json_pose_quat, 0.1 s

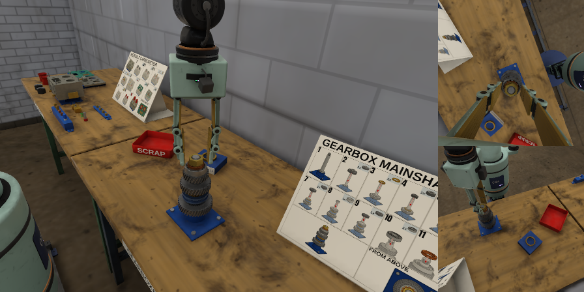R 510 -175 223, 0 0 -100, -86 50 0, 58. Camera 168 -640 578, 58 65 -50, 76 -64 5
{"arm": {"position": [0.510, -0.175, 0.223], "rotation": [0.001, 0.498, -0.867, 0.002], "gripper": 0.058}}

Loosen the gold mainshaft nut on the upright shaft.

{"arm": {"rotation": [0.001, 0.502, -0.865, 0.002], "gripper": 0.018}}
